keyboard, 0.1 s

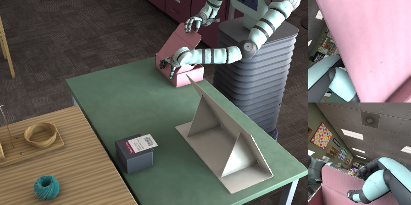R 183 872 1775, -28 56 -78, -62 -73 -31, 27, tips 13 19 105, 18 59 105, 3 59 105. L 62 1048 1687, -25 96 11, 44 21 -87, 70, tips 13 2 104, 17 -80 105, 3 -80 105. Base. Camera 1901, 0 59 81, 100 0 0

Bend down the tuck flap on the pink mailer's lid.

R> x8 thumb 0 2 0 index 0 -1 0 middle 0 -2 0 L> x1
